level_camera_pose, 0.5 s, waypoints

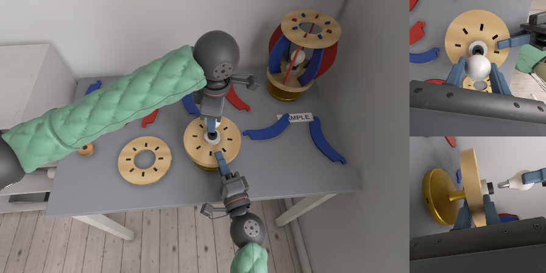R 41 610 285, -32 0 95, 0 -100 0, 22. L 22 506 347, 0 100 -1, -16 -1 -99, 44. Base. Camera 697, 0 86 51, 100 0 0
R510652321468500595500400500022 L505626337500600499484499401044 B500500500

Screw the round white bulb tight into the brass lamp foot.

R510653321468501595499400501000 L506628336500600499484499401040
